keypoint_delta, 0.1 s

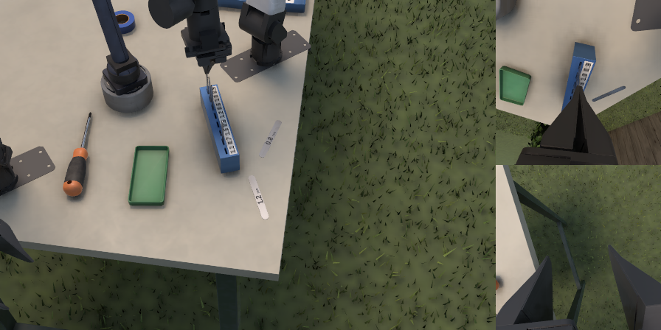R -342 855 436, 49 87 -10, -27 4 -96, 75. L -80 862 886, 7 97 -25, 96 0 26, 0. Camera 970, 0 80 60, 100 0 0

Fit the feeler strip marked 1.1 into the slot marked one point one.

L500483500495500498504500501
